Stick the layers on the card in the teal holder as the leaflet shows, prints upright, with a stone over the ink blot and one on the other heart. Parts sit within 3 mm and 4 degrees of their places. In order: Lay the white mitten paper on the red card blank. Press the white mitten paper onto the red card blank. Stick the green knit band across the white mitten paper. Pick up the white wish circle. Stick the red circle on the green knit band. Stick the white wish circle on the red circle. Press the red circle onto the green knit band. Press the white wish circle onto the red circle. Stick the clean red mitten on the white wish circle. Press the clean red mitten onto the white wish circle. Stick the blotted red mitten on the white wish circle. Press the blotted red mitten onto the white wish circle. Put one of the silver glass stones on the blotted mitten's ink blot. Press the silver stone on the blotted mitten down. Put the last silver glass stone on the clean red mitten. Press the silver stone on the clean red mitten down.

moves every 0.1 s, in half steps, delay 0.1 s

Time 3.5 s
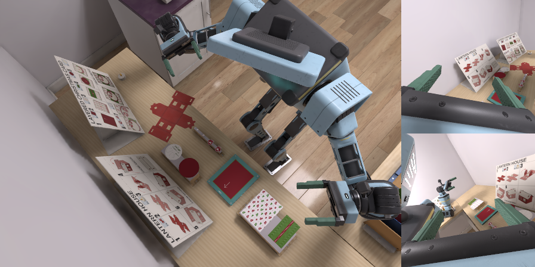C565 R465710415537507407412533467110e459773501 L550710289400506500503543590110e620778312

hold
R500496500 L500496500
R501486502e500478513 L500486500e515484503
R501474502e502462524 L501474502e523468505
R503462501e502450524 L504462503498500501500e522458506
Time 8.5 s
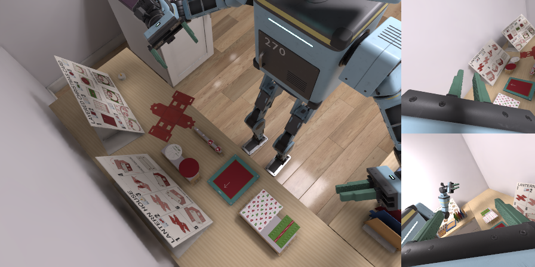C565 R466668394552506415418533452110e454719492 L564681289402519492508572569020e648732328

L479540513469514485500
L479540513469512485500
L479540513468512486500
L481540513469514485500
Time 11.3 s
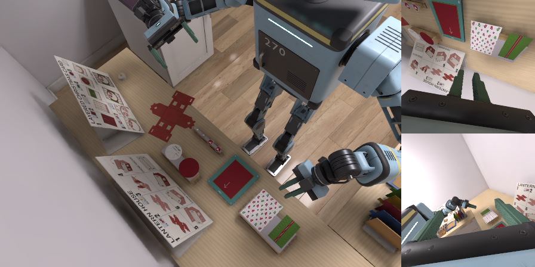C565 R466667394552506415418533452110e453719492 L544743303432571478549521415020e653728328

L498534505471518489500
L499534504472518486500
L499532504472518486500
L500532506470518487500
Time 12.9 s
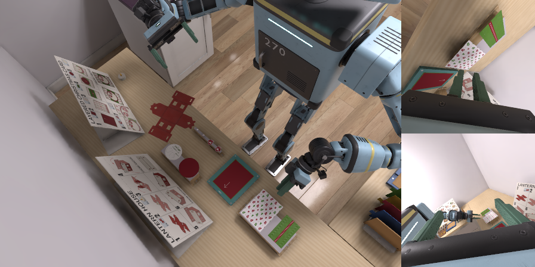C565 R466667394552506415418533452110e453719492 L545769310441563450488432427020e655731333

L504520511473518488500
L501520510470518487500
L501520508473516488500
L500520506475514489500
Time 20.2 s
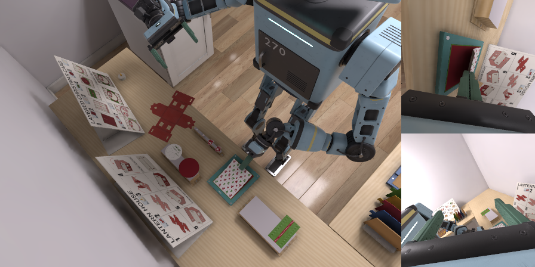C565 R466667394552506415418533452110e454719492 L512785338439553441462415463000e621757349

L500508500
hold
L500500500
hold
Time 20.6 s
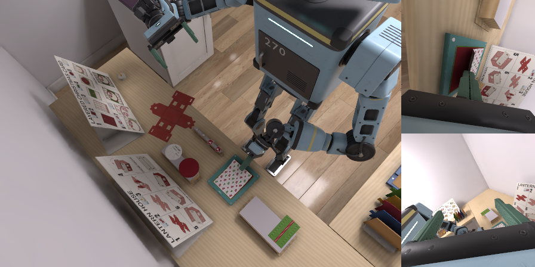C565 R466667394552506415418533452110e454719492 L513786338439553441462415463000e621757350

hold
L503504501
L503508503500502500500
L501510502
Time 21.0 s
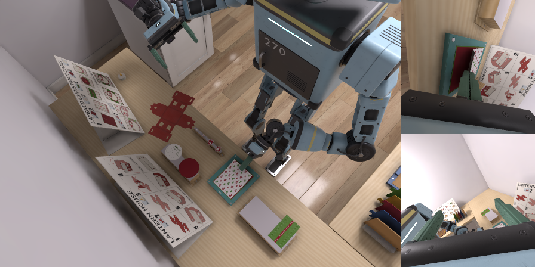C565 R466667394552506415418533452110e454719492 L513787338439553441462415463000e622757350

L501510502
L501506502
L501504502
hold
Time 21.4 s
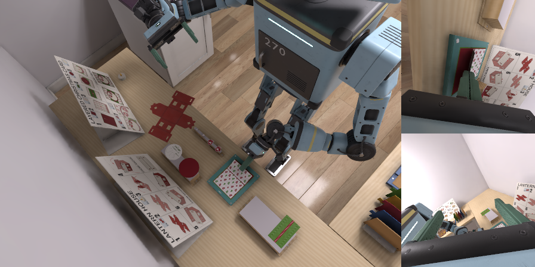C565 R466667394552506415418533452110e454719492 L513788338438552442462415464000e622757350

hold
L500500500500500500500
hold
hold
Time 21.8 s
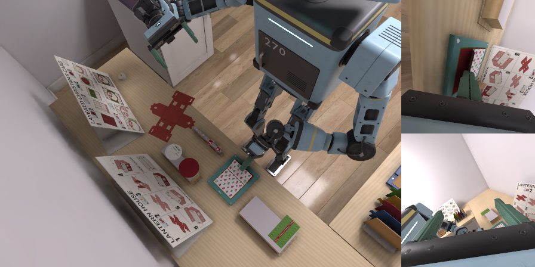C565 R466668394552506415418533452110e454719492 L513788338438552441462415464000e622757350

hold
L500500500502500499512
hold
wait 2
L501500502
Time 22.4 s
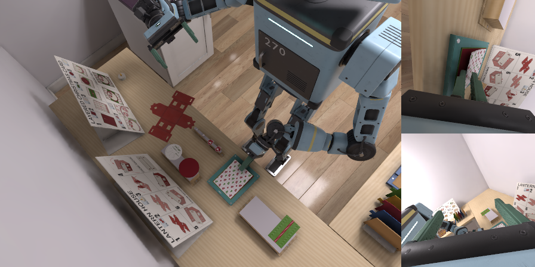C565 R466667394552506415418533452110e454719492 L513788338438553442462415464012e622757350

L506502506499500498500
L510504511
L513502513
L515500514
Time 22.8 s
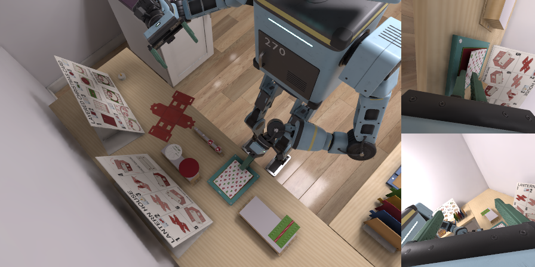C565 R466667394552506415418533452110e454719492 L514789340438553442461415464012e623757351

L515500514
L513496513501500497500
L512490511508500493500
L510484509513500487500
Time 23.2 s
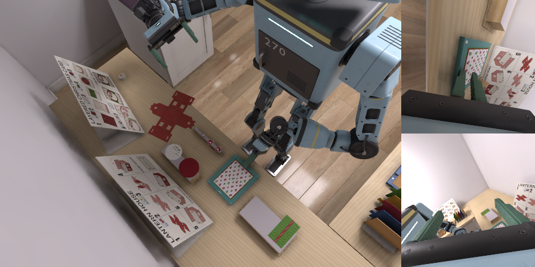C565 R466667394552506415418533452110e454719492 L518788343439555442460416463012e625757352

L500480506517500481500
L491480503522500478488
L483482500523500475500
L478492497523500473500
